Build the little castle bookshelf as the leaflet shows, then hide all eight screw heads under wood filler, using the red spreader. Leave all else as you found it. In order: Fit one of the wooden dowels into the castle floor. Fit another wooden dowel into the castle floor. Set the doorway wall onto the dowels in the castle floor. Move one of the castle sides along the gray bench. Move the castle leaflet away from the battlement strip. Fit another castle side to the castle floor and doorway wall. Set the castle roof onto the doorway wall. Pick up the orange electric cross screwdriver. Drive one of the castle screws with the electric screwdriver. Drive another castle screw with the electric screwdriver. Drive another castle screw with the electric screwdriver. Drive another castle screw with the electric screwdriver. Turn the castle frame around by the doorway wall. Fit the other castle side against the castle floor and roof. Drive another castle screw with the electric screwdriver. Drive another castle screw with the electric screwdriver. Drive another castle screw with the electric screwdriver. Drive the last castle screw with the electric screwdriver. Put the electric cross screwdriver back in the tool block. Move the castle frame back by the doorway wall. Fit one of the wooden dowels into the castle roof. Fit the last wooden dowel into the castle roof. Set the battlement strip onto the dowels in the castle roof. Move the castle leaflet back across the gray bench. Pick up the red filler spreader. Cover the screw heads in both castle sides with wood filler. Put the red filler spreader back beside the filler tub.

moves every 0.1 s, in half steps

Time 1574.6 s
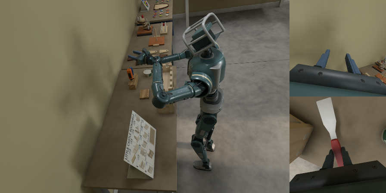C543 R484828666498600502431497573024e560767666 L440682562419494558558499581050e485701457

R501414540506466501500
R503414540507464503500
R504414538509464503500e513456530
R508414537509462503500e513456528
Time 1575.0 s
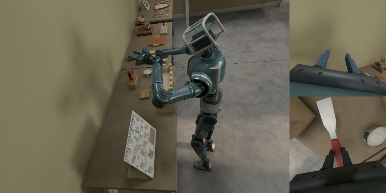C543 R485809674495600507415492552024e562759672 L440682562419494558558499581050e485701457

R510414537508462501500e517456526
R512418534509464503500
R514422534509464503500
R516424532509464503500
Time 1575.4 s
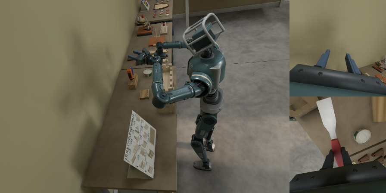C543 R487791682491599512404488526024e566750677 L440682562419494558558499581050e485701457

R514430532509464503500
R511436531509464503500
R511444531508462501500
R509450529509462503500
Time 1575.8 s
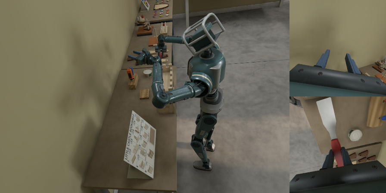C543 R490777688485598515401486498024e570744680 L440682562419494558558499581050e485701457

R507456529509464503500
R505462528509468503500
R503474520506476501500
R502484512504486501500
